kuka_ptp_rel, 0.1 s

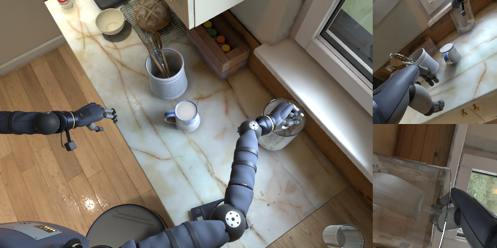R joints 59 56 -69 55 -3 -46 28, 653 -696 186, 2 -90 -44, 99 -5 15, 0, tips 15 41 123, 23 52 126, 7 47 123, -10 43 56, -22 42 51. L joints 73 36 -87 116 -138 52 -131, 500 -8 184, 11 -15 -98, -73 66 -19, 42, tips 15 -18 124, 24 -75 125, 6 -75 125, -10 -41 66, -21 -39 60. Torso joints 855. Camera 218 -422 1102, 35 12 -93, 21 -98 -5

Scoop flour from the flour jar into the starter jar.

R: PTP_REL {A1 -0.10, A2 0.22, A3 0.44, A4 -0.16, A5 1.56, A6 0.82, A7 -0.16}
L: GRIP(42.3)
